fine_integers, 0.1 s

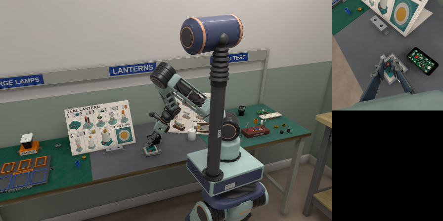R 472 230 69, 27 47 -84, 86 -51 0, 22. Base. Camera -801 632 907, 84 -34 -42, -39 -92 -2
47246,22983,6917,-24058,-13728,-7021,2161,0,0,0

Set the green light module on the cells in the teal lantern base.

47160,22930,8016,-24095,-13629,-7163,4057,-4,3,0
